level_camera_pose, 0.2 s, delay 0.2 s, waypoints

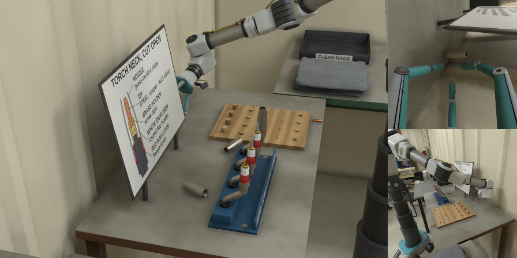R -136 804 1580, -53 39 -75, -64 -77 5, 46, tips 0 -30 199, 26 15 199, -26 15 200. Base. Camera 869, -1 48 88, 100 2 0
R466701645447539425436423505046t500500500i500500500m500500500 B500500500

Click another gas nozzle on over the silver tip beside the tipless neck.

R463702634447539425436423505047m499500500
